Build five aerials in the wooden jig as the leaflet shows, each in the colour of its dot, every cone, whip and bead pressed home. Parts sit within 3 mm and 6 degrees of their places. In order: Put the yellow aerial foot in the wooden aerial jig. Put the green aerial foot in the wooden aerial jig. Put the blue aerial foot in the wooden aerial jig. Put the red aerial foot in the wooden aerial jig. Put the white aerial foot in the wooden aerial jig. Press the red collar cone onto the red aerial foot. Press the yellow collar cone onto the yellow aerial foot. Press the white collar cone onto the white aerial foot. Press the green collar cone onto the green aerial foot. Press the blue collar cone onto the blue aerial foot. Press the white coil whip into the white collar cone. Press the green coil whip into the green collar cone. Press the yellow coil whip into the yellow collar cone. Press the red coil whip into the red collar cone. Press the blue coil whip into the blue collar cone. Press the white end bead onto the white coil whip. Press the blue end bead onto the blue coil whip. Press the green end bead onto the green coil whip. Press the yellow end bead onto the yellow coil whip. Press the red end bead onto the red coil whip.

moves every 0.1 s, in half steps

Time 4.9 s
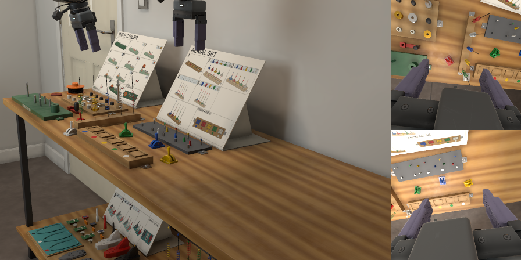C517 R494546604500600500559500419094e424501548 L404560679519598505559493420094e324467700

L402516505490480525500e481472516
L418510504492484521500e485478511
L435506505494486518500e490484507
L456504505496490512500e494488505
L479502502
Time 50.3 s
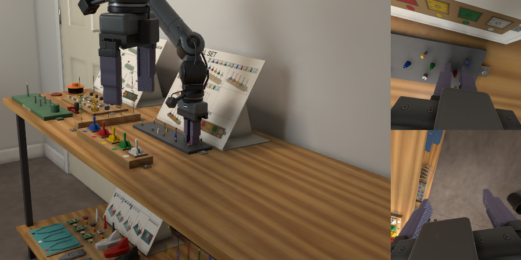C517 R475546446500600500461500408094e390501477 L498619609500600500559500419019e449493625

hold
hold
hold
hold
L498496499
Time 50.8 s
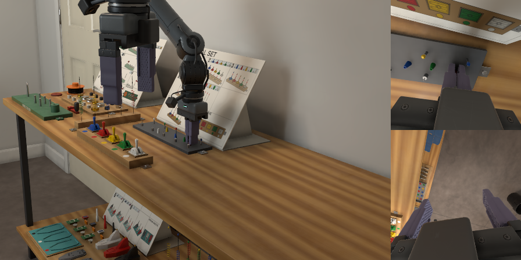C517 R475546446500600500461500408094e390501477 L497619610500600500559500419005e449493626

L484480501
L465462507e466488574
L435456515
L411458517499500502500
L395464518
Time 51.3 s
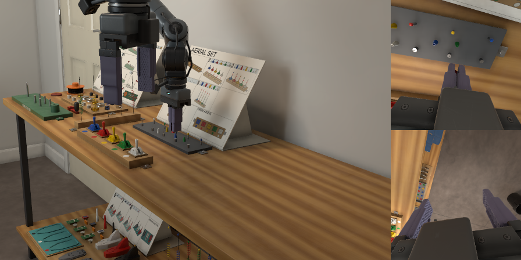C517 R475546446500600500461500408094e390501477 L482608612500600500559500419005e437489645

L395468518
L395472518
L397476519e455460559
L395478518e461456553
L395482518e463458547
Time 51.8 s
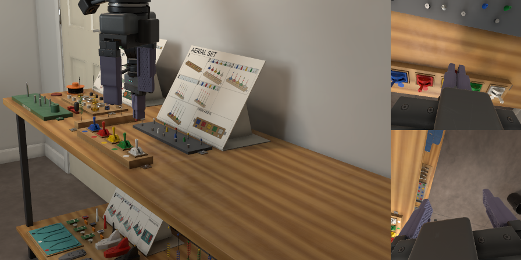C517 R475546446500600500461500408094e390501477 L453601617500600500559500419005e423479663

L393486518
L398492517
L422504515
L449512510
L475510504
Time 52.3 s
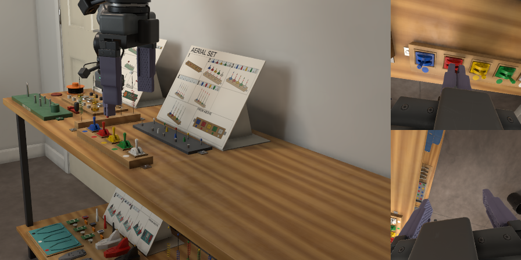C517 R475546446500600500461500408094e390501477 L432601621500600500559500419005e414472669

hold
hold
hold
hold
L492504494
L485508489
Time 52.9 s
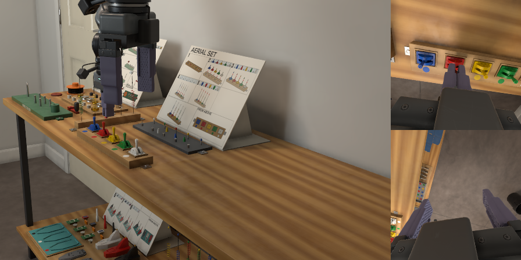C517 R475546446500600500461500408094e390501477 L431602621500600500559500419005e414473669

L489512492
L497512498
L502512501
L500512500
L500510500
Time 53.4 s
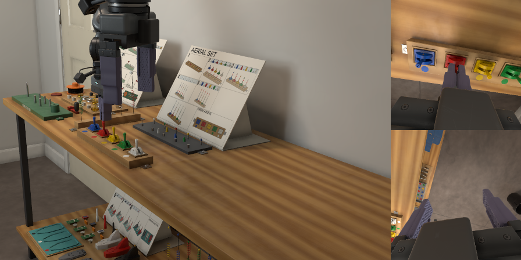C517 R475546446500600500461500408094e390501477 L430605620500600500559500419005e412475667

L500512500
hold
hold
L500502500
L500494500
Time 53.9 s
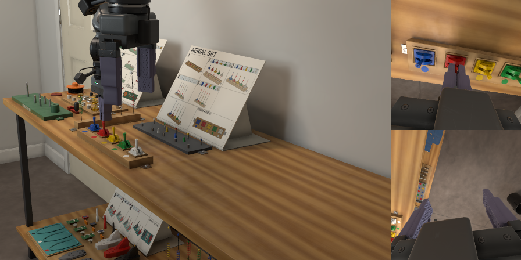C517 R475546446500600500461500408094e390501477 L430605620500600500559500419005e412475667

L500494500
L500496500
hold
hold
L500504500
L500508500
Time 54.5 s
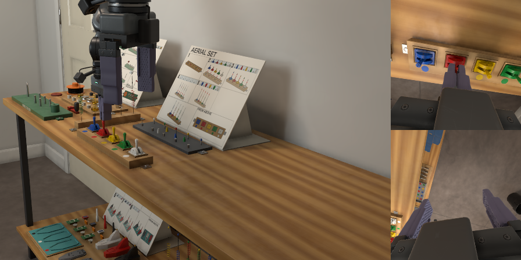C517 R475546446500600500461500408094e390501477 L430604620500600500559500419005e412475668

hold
L500502500
hold
hold
L500502500500500500514
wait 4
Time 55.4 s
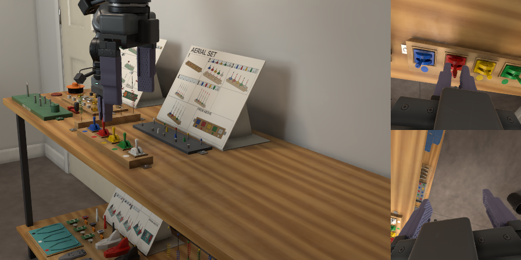C517 R475546446500600500461500408094e390501477 L430605620500600500559500419019e412475667

hold
L502490501500502500500
L505474504500504500500
L521468513500512500500
L544478522500522500500e539476514
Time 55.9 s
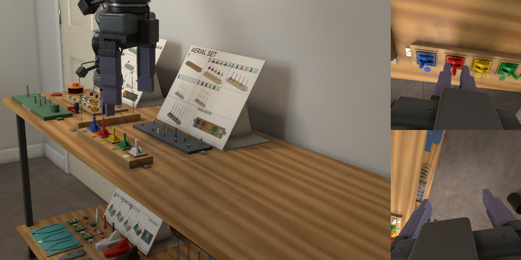C517 R475546446500600500461500408094e390501477 L433600622500600500553500415019e414472670

L560490529500530500500
L568498532500534500500
L568504535500534500500
L571510535500534500500
L571512535500534500500
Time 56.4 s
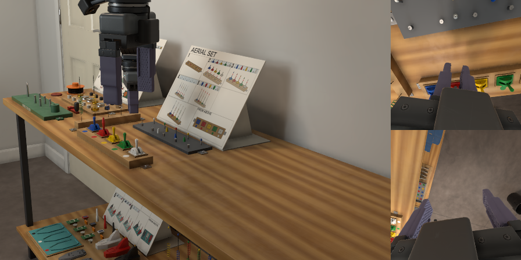C517 R475546446500600500461500408094e390501477 L452601631500600500524500403019e425470670

L570514533502534501500
L568516535502534501500
L568518532500534500500
L565522533500534500500
L564528532500534500500
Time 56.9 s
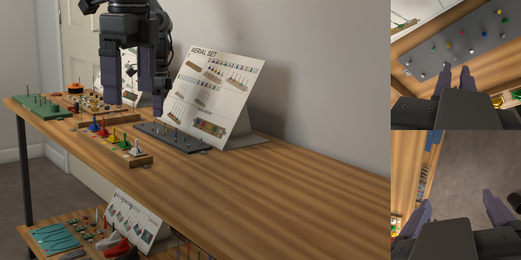C517 R475546446500600500461500408094e390501477 L471606640500600500491500400019e434473664

L556528526500530500500
L535526516500522500500
L519520509501514498500
L506510505
hold
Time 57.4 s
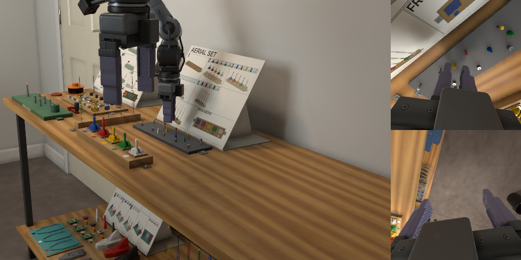C517 R475546446500600500461500408094e390501477 L478611643500600500476500403019e439478657

hold
hold
L499518502
L499534502
L498536499
L502528501
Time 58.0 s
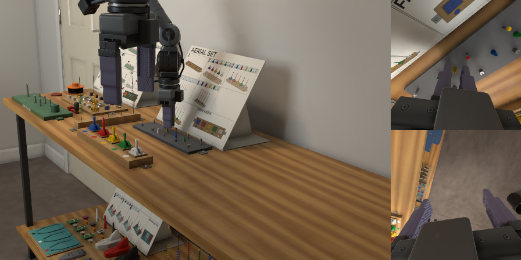C517 R475546446500600500461500408094e390501477 L478617643500600500476500403019e439483652

L502514501
L500504500
hold
hold
L500500500500500500481
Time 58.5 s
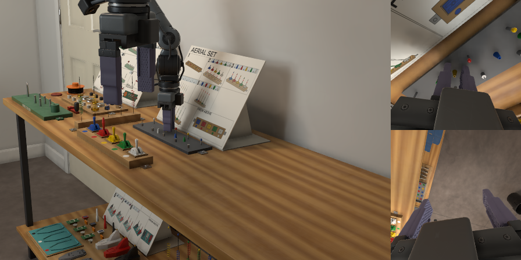C517 R475546446500600500461500408094e390501477 L478619644500600500476500403019e439484650

hold
hold
hold
hold
hold
L498496499
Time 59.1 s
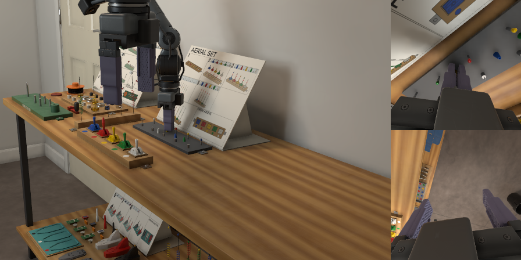C517 R475546446500600500461500408094e390501477 L478619644500600500476500403006e440484650

L493472492
L484448481
L465442460
L446446438e486458547
L434456425
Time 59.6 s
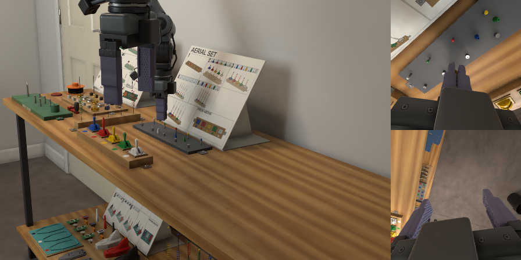C517 R475546446500600500461500408094e390501477 L470607635501600500476501403006e436475662

L433464422
L430472419
L428478418
L428486418
L433494422
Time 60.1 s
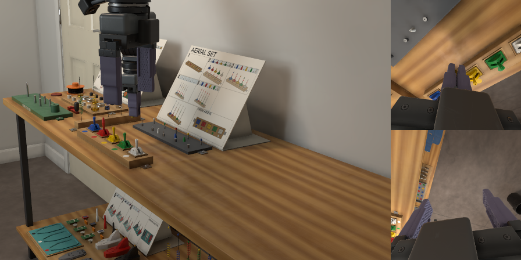C517 R475546446500600500461500408094e390501477 L451599613500600500476500403006e430475664

L448508440
L466516458
L484512481
L496504495
hold
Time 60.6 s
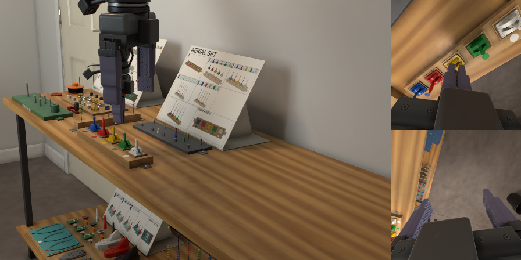C517 R475546446500600500461500408094e390501477 L443601604500600500476500403006e426480661

hold
hold
L490506503
L481510506
L485512504
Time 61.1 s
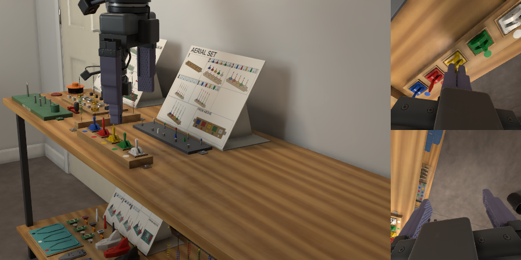C517 R475546446500600500461500408094e390501477 L440603604500600500476500403006e426480661

L494512501
L501510498
L500510500
L500510500
L500514500
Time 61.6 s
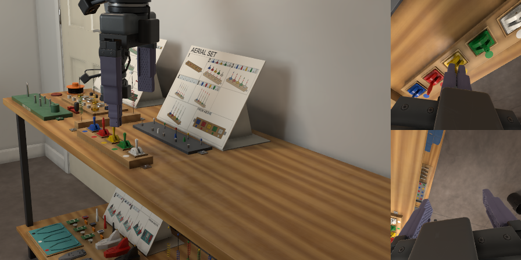C517 R475546446500600500461500408094e390501477 L440605604500600500476500403006e425481660

hold
L500510500
L500502500
L500494500
L500492500
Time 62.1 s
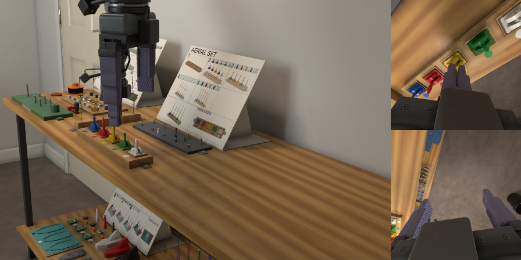C517 R475546446500600500461500408094e390501477 L440604604500600500476500403006e425481660

hold
hold
hold
L500506500
L500508500
L500506500
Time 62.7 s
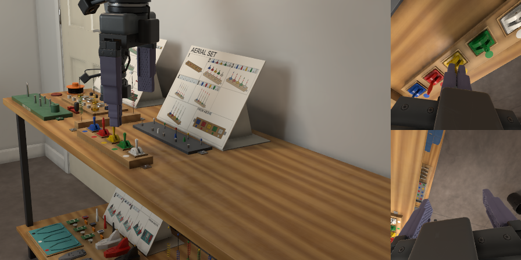C517 R475546446500600500461500408094e390501477 L440604604500600500476500403006e425481660

hold
hold
L500502500500500500513
hold
hold
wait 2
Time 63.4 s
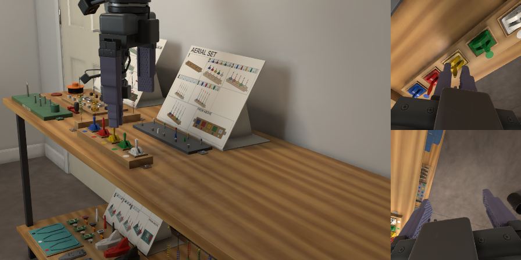C517 R475546446500600500461500408094e390501477 L440605604500600500476500403019e425481660

hold
L502492501e509492504
L505476506
L521474525
L542488548
